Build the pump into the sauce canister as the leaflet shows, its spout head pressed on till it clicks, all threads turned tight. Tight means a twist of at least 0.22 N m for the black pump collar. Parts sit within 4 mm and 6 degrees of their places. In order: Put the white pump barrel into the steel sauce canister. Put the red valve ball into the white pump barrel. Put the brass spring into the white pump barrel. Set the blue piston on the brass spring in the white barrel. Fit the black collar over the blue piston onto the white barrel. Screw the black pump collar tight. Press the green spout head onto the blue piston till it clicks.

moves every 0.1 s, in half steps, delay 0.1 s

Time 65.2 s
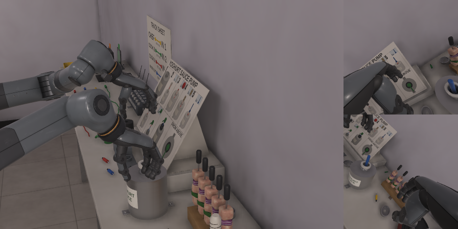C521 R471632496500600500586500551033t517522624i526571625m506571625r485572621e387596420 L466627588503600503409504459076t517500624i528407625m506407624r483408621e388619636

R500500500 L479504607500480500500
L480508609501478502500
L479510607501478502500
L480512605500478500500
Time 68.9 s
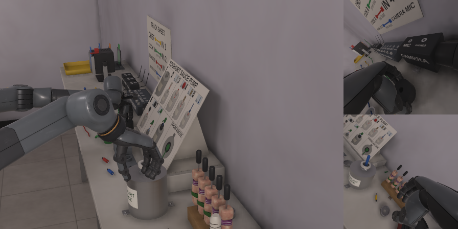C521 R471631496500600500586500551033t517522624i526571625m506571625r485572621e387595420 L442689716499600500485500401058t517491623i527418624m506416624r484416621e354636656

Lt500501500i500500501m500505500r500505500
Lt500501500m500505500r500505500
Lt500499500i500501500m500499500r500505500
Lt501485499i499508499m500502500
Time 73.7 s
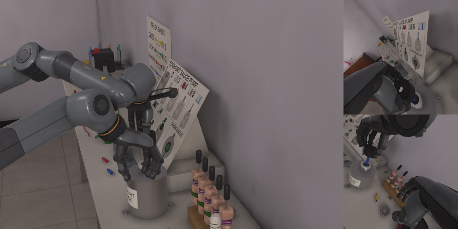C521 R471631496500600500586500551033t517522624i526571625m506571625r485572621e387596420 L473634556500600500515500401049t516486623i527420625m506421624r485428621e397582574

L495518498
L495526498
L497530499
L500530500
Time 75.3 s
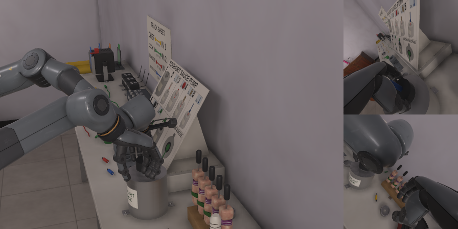C521 R471631496500600500586500551033t517522624i526571625m506571625r485572621e387595420 L472654556500600500515500401049t516486623i527420625m506421624r485428621e400587577

L499500503500602500500
L501500502500604500500e468446579
L501500502500602500500
L501500502500604500500
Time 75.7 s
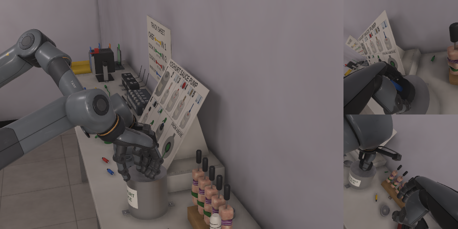C521 R471631496500600500586500551033t517522624i526571625m506571625r485572621e387595420 L472654556500600500448500415049t517486623i527420625m506421624r485428621e394574592

L501500502500602500500e469488588
L501500502500602500500
L501502502500602500500e474512578
L501500502500600500500
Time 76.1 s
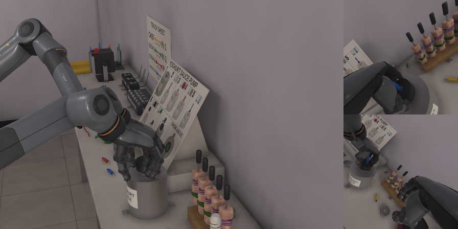C521 R471631496500600500586500551033t517522624i526571625m506571625r485572621e387595420 L472654556499600500401499487049t517486624i527420625m506421624r485428621e386572615

L501500502500588500500
L501500502500576500500
L500500500500572500500e505548538
L500500500500572500500e516582546
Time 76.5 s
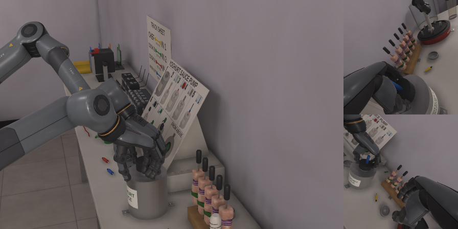C521 R471631496500600500586500551033t517522624i526571625m506571625r485572621e387596420 L472654556500600501413500549049t517486623i527420625m506421624r485428621e386580625

L500500500500572500500e525606541
L501500502500578500500e533610518
L501500502501586502500
L501500502503594501500
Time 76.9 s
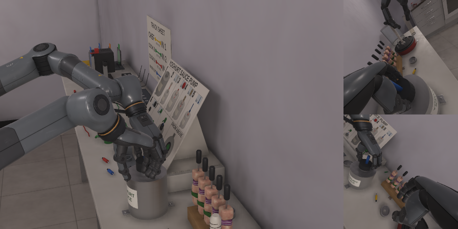C521 R471631496500600500586500551033t517522624i526571625m506571625r485572621e387595420 L472654556500600500447500585049t517486623i527420625m506420624r485428621e390597630

L500500500502600499500
L500502500500600500500
L500500500500584500500e545504395
L500500500503572501500
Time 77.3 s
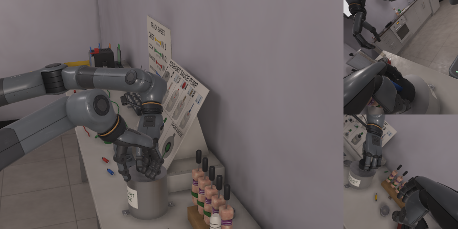C521 R471631496500600500586500551033t517522624i526571625m506571625r485572621e387596420 L473654556500600499517501599049t517486623i527420625m506420624r485428621e400609616

L500500500504560500500
L501500502502536499500
L499500503
hold
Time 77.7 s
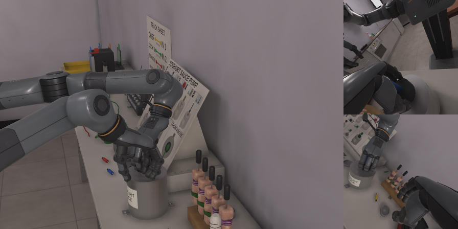C521 R471632496500600500586500551033t517522624i526571625m506571625r485572621e387596420 L473654556500600499557501582049t517486623i527420625m506421624r485428621e405608594

hold
Rt500497500i500503500m500503500r500503500 Lt503477496i499516498m500509498
Rt500492500i501508500m500509500r499508500 Lt501493500i500505500m500503500
Rt500487500i501513500m500514500r499513500 Lt500501500i500499500m500499500r500499500
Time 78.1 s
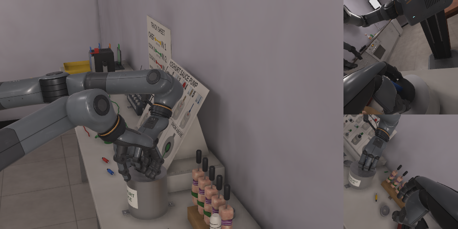C521 R471631496500600500586500551036t517521624i526573625m506573625r485573621e387596420 L473654556500600499557501582050t517487623i527420625m506420624r485428621e405608595

R499496503499498498500t500485500i501514500m500514500r499514500 L501496502t500501500i500499500m500499500r500498500
R500482512499488498500 L501476502t500501500i500498500m500498500r500497500
R500468521500476500500 L500454500t500502500i500498500m500498500r500497500
R500470530500470500500m500502500e526496513 L498442501t501507500i501494500m500494500r499492500
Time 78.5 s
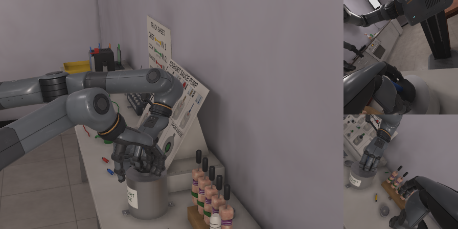C521 R471629498500600500583500556066t517505624i527588625m506588625r484588621e389596421 L473651556500600500557500582055t516489624i527417625m506418625r485425621e405606593

R499480539500466500500e533498518 L500438500t500505500i500495500m500495500r499489500
R501486543500462500500 L503434501t500503500i500499500m500498500
R502490540500462500500 L497444511500498500500t500499500e495480491
R501490538500462500500 L488458527501496502500t500499500e495494566
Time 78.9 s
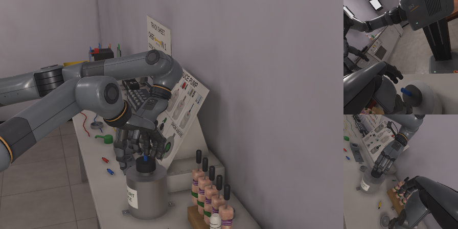C521 R472625506500600500564500577068t517504624i527588625m506589625r484589621e397597425 L473637556500600499557500582064t517494624i527413625m506414625r484415621e404599587

R501492543500462500500 L482468546501494502500e491494587
R499494548500460500500 L479470557500492500500
R499498553500450500500 L471478575500490500500
R501498556500440500500 L465486590500488500500
